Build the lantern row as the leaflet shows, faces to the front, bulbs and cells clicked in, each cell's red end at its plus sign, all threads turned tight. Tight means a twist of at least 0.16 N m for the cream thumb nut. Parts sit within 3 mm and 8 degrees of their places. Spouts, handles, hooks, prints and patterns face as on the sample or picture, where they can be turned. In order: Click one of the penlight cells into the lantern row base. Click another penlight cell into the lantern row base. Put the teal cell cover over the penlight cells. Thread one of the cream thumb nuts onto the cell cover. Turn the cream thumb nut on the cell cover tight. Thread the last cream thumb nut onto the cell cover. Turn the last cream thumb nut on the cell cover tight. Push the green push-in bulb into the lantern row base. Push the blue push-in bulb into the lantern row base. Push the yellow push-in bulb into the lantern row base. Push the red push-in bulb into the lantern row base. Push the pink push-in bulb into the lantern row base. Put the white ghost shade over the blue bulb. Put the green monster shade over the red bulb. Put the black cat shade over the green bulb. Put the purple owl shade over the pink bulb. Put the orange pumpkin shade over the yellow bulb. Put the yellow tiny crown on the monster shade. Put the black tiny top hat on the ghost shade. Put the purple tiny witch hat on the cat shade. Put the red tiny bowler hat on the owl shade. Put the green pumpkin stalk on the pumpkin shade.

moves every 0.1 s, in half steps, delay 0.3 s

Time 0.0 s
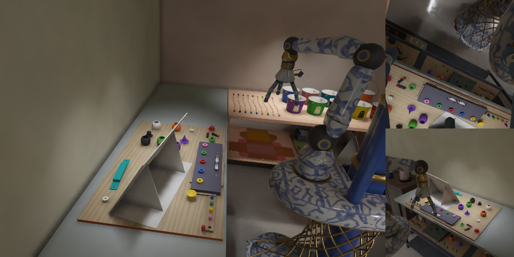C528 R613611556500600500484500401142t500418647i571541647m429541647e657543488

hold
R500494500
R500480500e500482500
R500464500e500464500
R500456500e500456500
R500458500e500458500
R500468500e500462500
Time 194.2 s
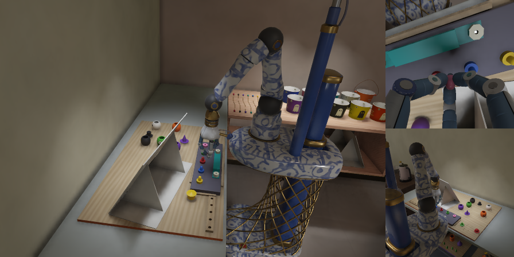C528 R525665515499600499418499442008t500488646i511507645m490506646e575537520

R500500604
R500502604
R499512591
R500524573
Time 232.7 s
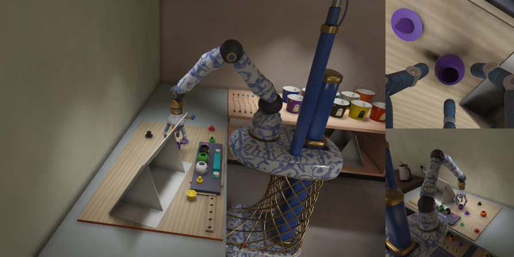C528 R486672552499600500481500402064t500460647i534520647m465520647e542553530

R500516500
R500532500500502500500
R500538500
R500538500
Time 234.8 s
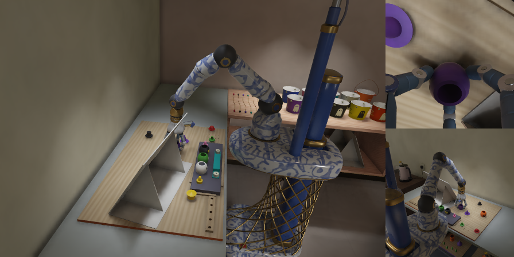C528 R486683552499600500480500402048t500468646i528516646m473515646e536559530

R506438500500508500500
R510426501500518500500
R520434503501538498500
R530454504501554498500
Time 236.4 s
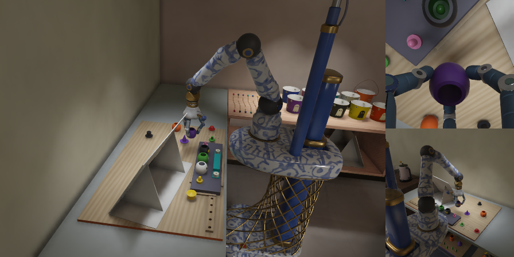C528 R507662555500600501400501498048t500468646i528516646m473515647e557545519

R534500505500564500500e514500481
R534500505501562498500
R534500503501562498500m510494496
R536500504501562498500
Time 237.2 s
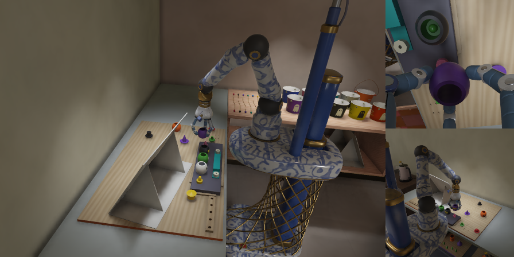C528 R522663556501600500440501580048t500468646i528516646m473515646e563545512

R504516501
hold
hold
hold
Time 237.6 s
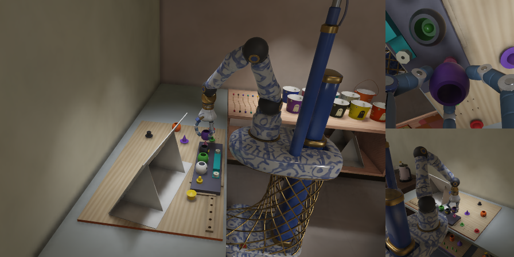C528 R525666557501600500456500590048t500468646i528516646m473515646e561547510

R499510502499500504500
R501522502
R501530502501500502500
R500532500
R500528500
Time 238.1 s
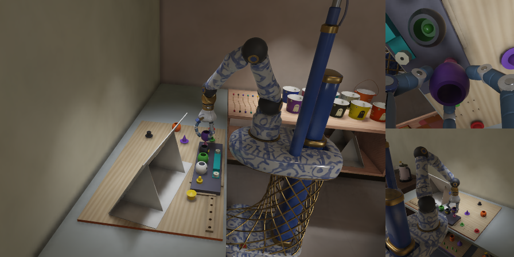C528 R525667557500600500456500590048t500468646i528516646m473515646e560547511

R500520500499500502500
R502514501
R502512501
R500512500
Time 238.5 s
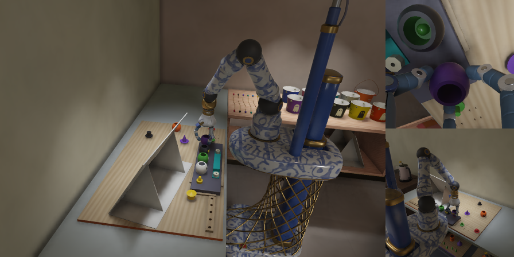C528 R525674557499600501456499590048t500468646i528516646m473515646e555550512

R500510500
hold
hold
R500500500
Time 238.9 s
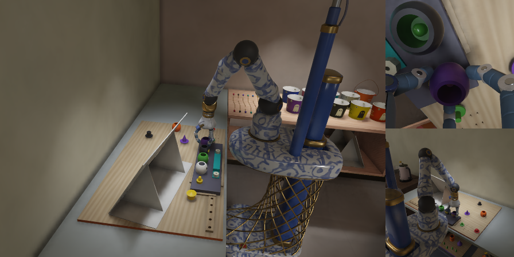C528 R526677557499600500456499590048t500468646i528516646m473515646e553551513

hold
Rt500506499i493495498m507496498
Rt500502499i498498499m503499499
R498498499t500499500i501500500m499500500
Rt500499500i501501500m499501500
Rt500498500i501501500m498501500
Rt500498500i502501500m498501500
Rt500497500i503501500m498501500
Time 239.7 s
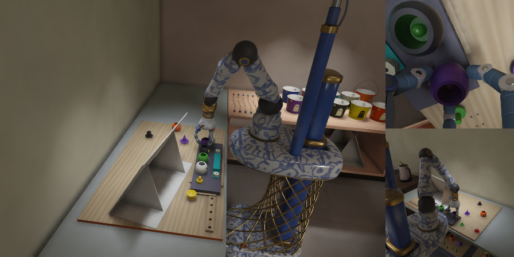C528 R525678557499600500456499590051t500466646i529516646m472516646e553551513

Rt500498500i502502500m497502500
Ri502502500m497502500
R502496501t500499500i501501500
R502482501
R499464502500496500500
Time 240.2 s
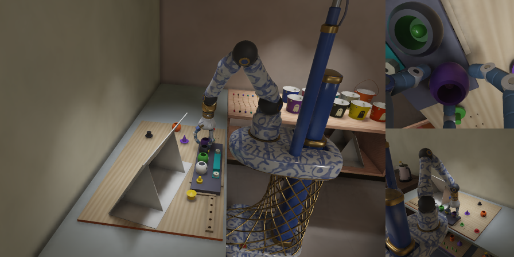C528 R525677557499600500456499590058t500463646i532519646m468518647e553551513

R490452512500484500500
R481450524500468500500t500498500i502501500m498502500e522480510
R474464534500454500500
R468480541500444500500
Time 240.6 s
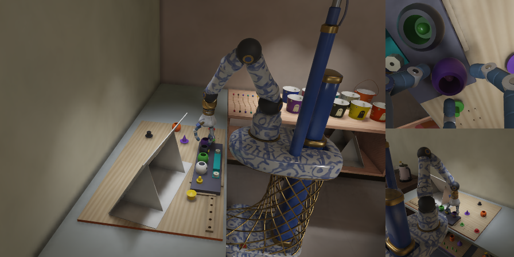C528 R525671558498600500451499587060t500462646i533519646m467519647e558547514

R462492545500438500500
R462498547500438500500
R464500546500438500500
R465500544500438500500e471510536
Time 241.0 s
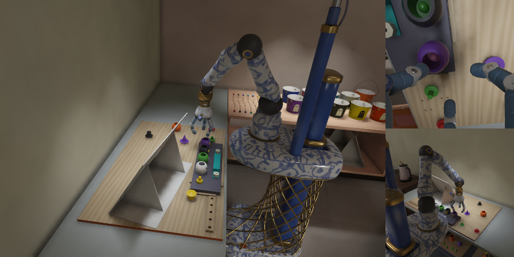C528 R519665565499600500425499566064t500460646i534520646m465520647e557545519

R465498544501438502500e472512534
R465498544501440502500
R464500546499438502500
R464500546500438500500
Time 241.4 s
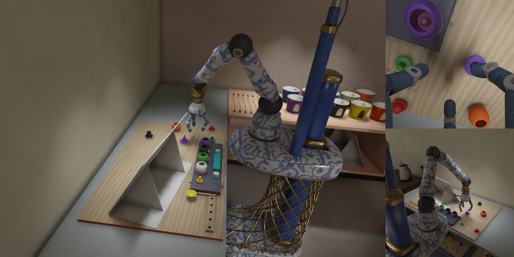C528 R511665575499600499403500524064t500460646i534520646m465520647e550547528

R464500546500438500500
R465500544499438502500
R464500546499438502500
R464498546501440502500e480518536
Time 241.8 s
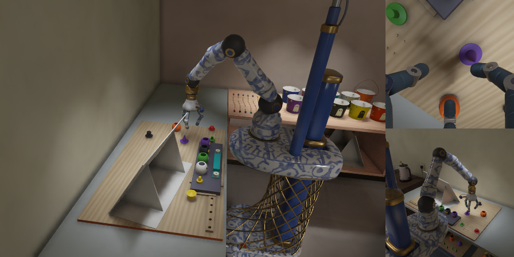C528 R503665585500600499402500478064t500460646i535520646m465520647e544549537

R465498544501440502500e480520534
R465500544499438502500
R464500546500438500500
R465502544502440501500
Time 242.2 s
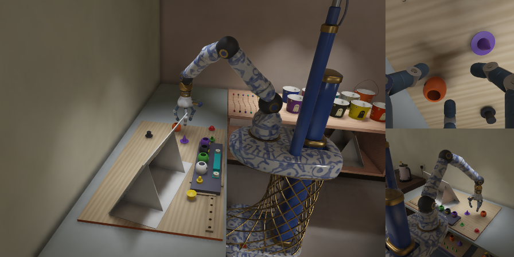C528 R495665595500600499423499436064t500460646i535520646m465520647e540553546

R468512539501446502500
R476524533499454502500
R486530521499472502500
R494530507
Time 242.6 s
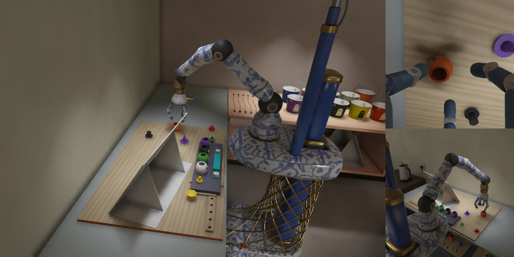C528 R487666605501600499463500407064t500460646i535520646m465520647e535559557

R500518500
hold
hold
hold
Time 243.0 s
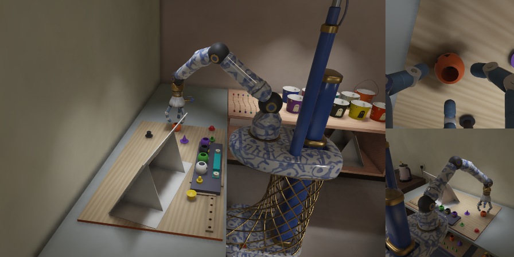C528 R485672608500600499475499403064t500460646i535520646m465520647e532563561

R501516498502502501500
R502532499504504501500
R500540500e483522495
R500540500
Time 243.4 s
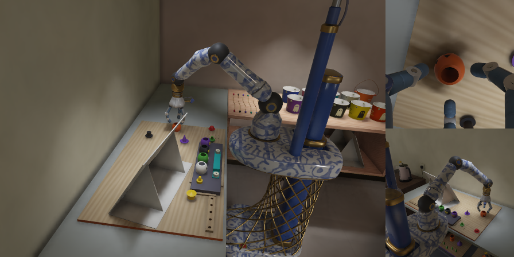C528 R485673608500600500475500403064t500460646i535520646m465520647e532563561

R500532500
R500520500
R500508500
hold
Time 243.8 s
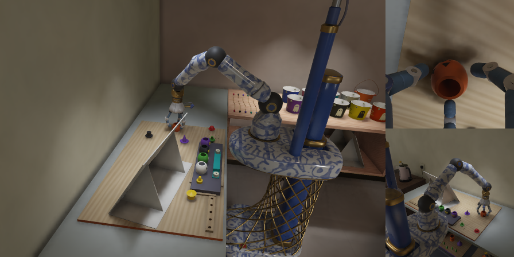C528 R485682608500600501474501404064t500460646i535520646m465520647e529568561

hold
Rt500504500i496498500m504497500
hold
Rt500504500i496498500m504497500
Rt500504500i496498500m504498500
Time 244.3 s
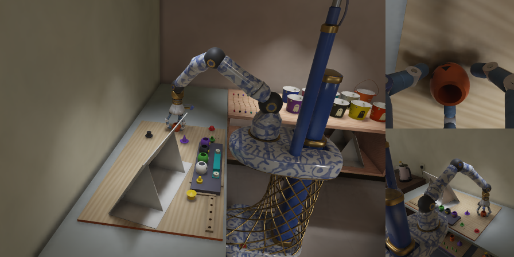C528 R485683608499600501474501404062t500461646i534519646m466520647e529568561

Rt500504500i496498500m504498500
Rt500501500i499500500m501500500
Rt500502500i496498499m504498499
Rt500505498i492495497m509495497
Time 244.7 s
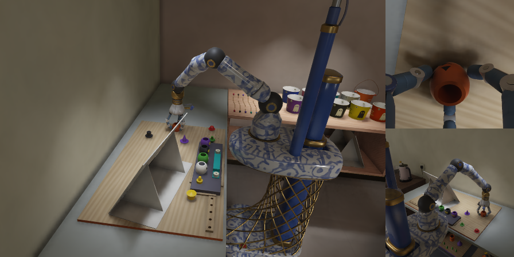C528 R485683608499600501474501404052t500466646i529517646m470517647e529568561

Rt500508497i489493496m511493496
Ri490494497
Rt500507498i490495497
hold
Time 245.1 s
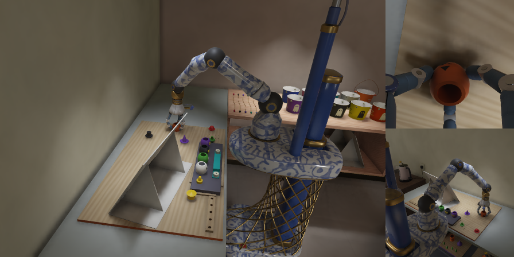C528 R485683608499600501474501404048t500467646i528516646m472516646e529568561

hold
R501482496
R505464491500502500500
R518460466500508500500
R531462440500514500500
R541462422501518498500
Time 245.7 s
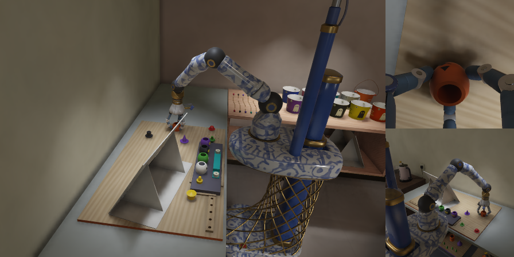C528 R485681608499600501474501404048t500468646i528516646m472516646e529567561

R547464415499520498500
R548466412499522498500e547450436
R548466412501522498500e551454437
R548466410501520498500e557456443
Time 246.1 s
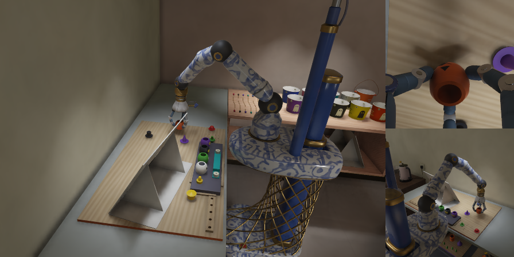C528 R492672594499600501463501407048t500468646i528516646m472516646e539554549

R548468410499520498500e564458449
R546470409498522499500e564464456
R544472409499522498500
R541478406499522498500
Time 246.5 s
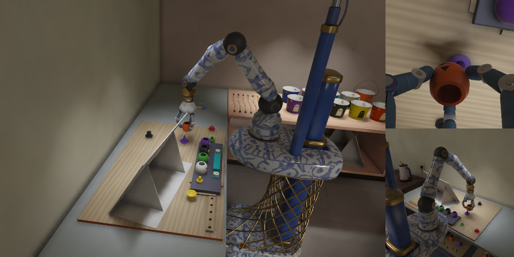C528 R502666577499600501450501413048t500468646i528516646m472516646e548546539

R535484404501522498500
R526494399501522498500
R517502395498522499500
R508504396498520499500e520504458
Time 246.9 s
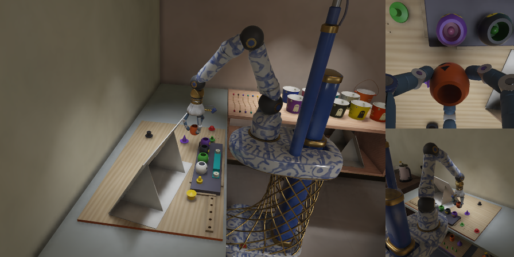C528 R512660554499600501435500424048t500468646i528516646m472516646e566538530

R504504397498520499500
R501506392500522500500
R499506394500522500500
R498506396498520499500
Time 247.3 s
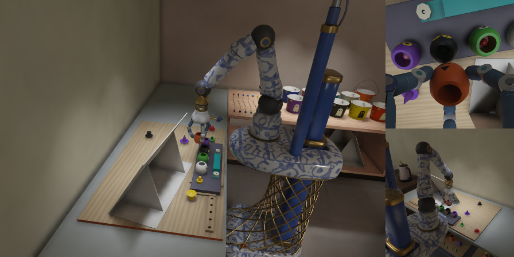C528 R516660532500600501424500435048t500468646i528516646m472516646e571538521

R498506396498520499500e511522447
R499506394498522499500e514526444
R498506396498522501500e513526446
R499506406498520501500
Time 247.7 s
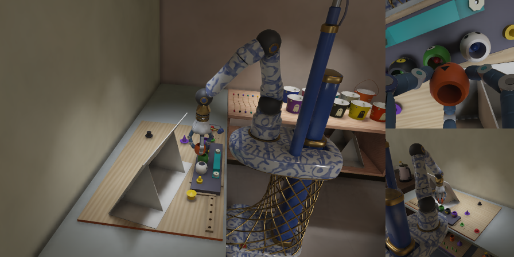C528 R516661508500600501414501448048t500468646i528516646m472516646e574542509

R500508419498516499500
R498518448498510499500
R498524477m509493497
R499516496
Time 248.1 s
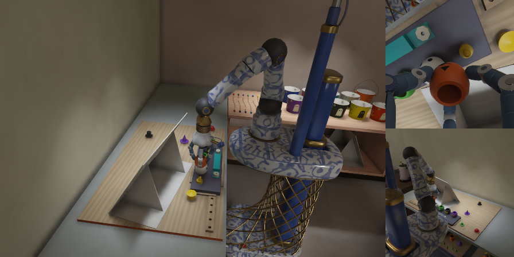C528 R516663487500600501407500462048t500468646i528516646m472516646e577548498

hold
hold
hold
hold
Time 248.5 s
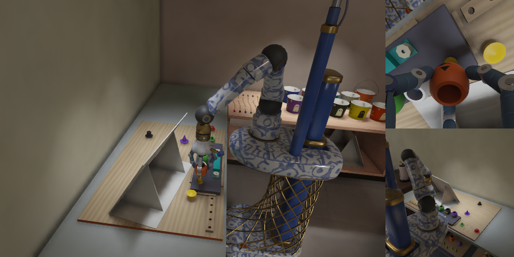C528 R516666482500600500406500465048t500467646i528516646m472515646e575550496

R498510499500502500500
R498522499500504500500
R498528501
R499530502
R500528500
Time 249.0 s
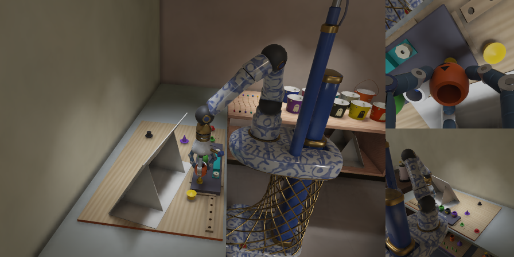C528 R515668481500600500406500466048t500467646i528516646m472515646e574551495

R500522500
R500516500
R500512500
R500510500
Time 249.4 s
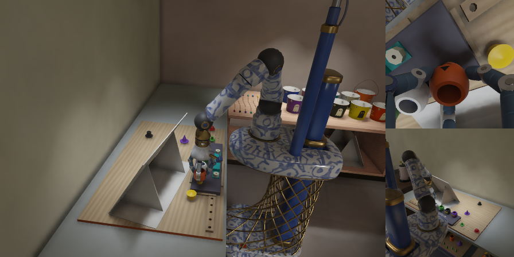C528 R515674481500600500406500466048t500467646i528516646m472515646e571554493

R500510500
hold
hold
hold
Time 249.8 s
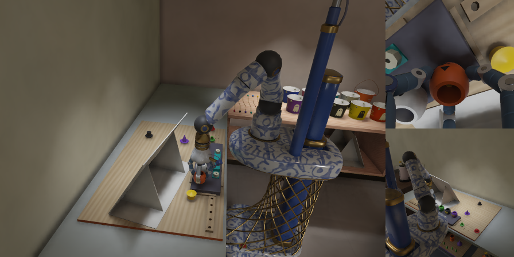C528 R515677481500600500406500467048t500467646i528516646m472515646e570555492

Rt500505499i493496498m507496498
R500498500t500502500i498499500m502499500
Rt500499500i501500500m499500500
Rt500499500i501501500m499501500
Rt500498500i501501500m499501500
Rt500498500i502501500m498501500
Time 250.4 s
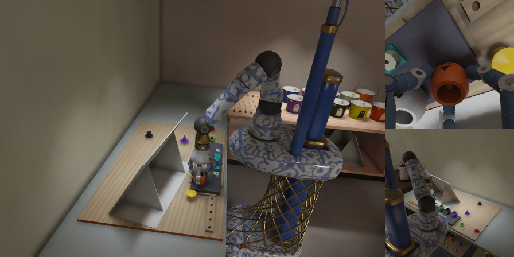C528 R515677481500600500406500466052t500465646i529516646m470516646e570555492

hold
Ri502502500m498501500
R500496500t500499500i502502500m498502500
R499484502t500498500
R499468498e520488503
R493456481i501500500
R484452462t500502500i498499500m502499500
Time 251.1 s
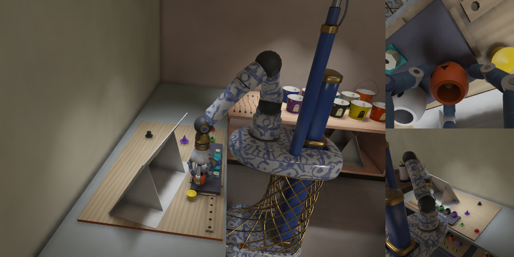C528 R515676482500600500406500467058t500463646i532519646m468518646e571554492

R473468441501502502500t500501500
R467490426t500505499i493496498m507496498
R470512429t500503500i498499500m502499500
R477526448i497498500m503498500
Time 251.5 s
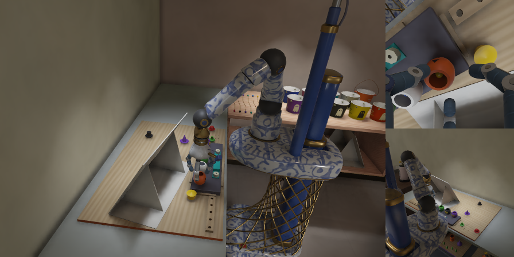C528 R513667476500600500406500467058t500463646i532518646m468518646e574553492

R487532471t500500501i501501501m499501501
R496528491t500501500i498499500m502499500
R500516500t500500501i501501500m499501500
R499506502
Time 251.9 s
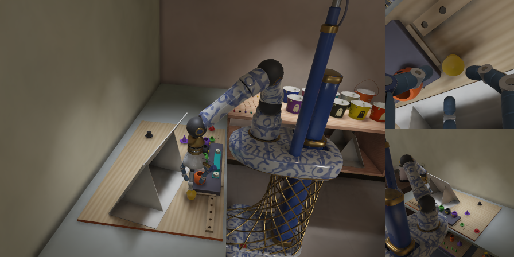C528 R507672462499600501406500467050t500466646i528516646m472516646e571562485

hold
Ri501500501
R500502500t500500499
R500516500
